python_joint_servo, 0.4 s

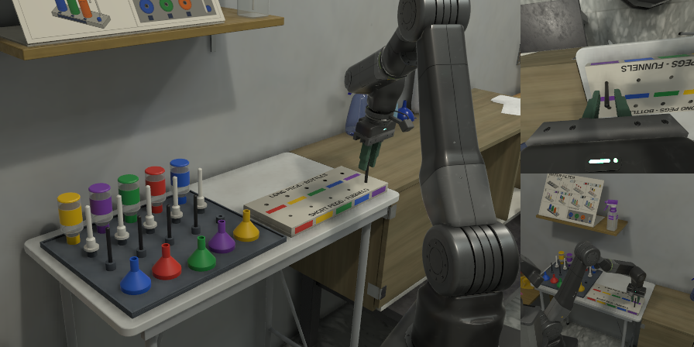R joints 43 39 76 5 59 -34, 435 -423 79, 13 -3 -99, 20 98 0, 26. Torso joints 308. Base. Camera -124 902 641, 51 -76 -39, -82 -57 2
arm.servo_j([0.759, 0.683, 1.322, 0.087, 1.021, -0.601])
arm.gripper.move(0.026)
torso.move(0.308)
base.move(0.000, 0.000, 0.000)

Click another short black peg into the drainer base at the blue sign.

arm.servo_j([0.727, 0.572, 1.235, 0.075, 1.215, -0.550])
